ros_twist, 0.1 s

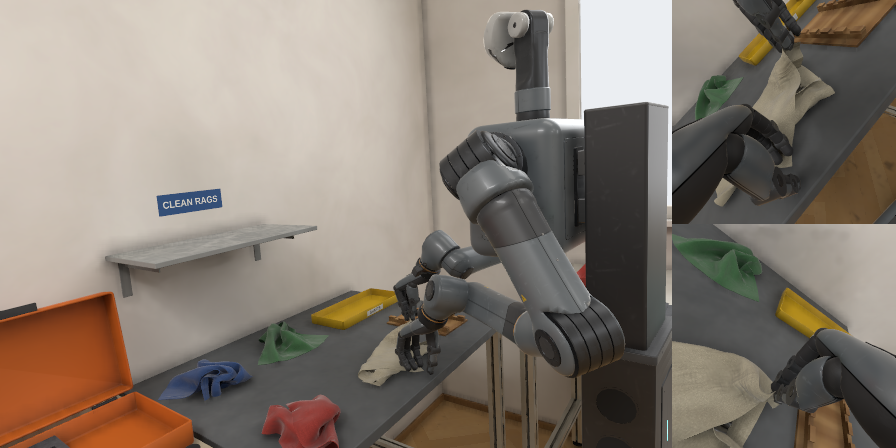R 413 -56 78, -1 -1 -100, 99 -11 -1, 0, tips 15 42 124, 24 49 125, 6 47 124, -13 48 121. L 289 72 17, -4 0 -100, -98 22 4, 24, tips 17 -26 124, 25 -67 125, 6 -66 125, -14 -66 121. Base. Camera -297 927 502, 69 -71 -13, -72 -69 -8

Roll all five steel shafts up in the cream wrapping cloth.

right_twist: {linear: {x: -0.008, y: 0.010, z: -0.014}, angular: {x: 0.00, y: 0.00, z: 0.00}}
right_gripper: {position: 0.000}
right_thumb: {thumb_x: 0.000, thumb_y: 0.000, thumb_z: 0.000}
right_index: {index_x: 0.000, index_y: 0.000, index_z: 0.000}
right_middle: {middle_x: 0.000, middle_y: 0.000, middle_z: 0.000}
right_ring: {ring_x: 0.000, ring_y: 0.000, ring_z: 0.000}
left_twist: {linear: {x: -0.030, y: 0.010, z: 0.001}, angular: {x: 0.00, y: 0.00, z: 0.00}}
left_gripper: {position: 0.023}
left_thumb: {thumb_x: 0.000, thumb_y: 0.000, thumb_z: 0.000}
left_index: {index_x: 0.000, index_y: 0.000, index_z: 0.000}
left_middle: {middle_x: 0.000, middle_y: 0.000, middle_z: 0.000}
left_ring: {ring_x: 0.000, ring_y: 0.000, ring_z: 0.000}
cmd_vel: {linear: {x: 0.000, y: 0.000}, angular: {z: 0.00}}
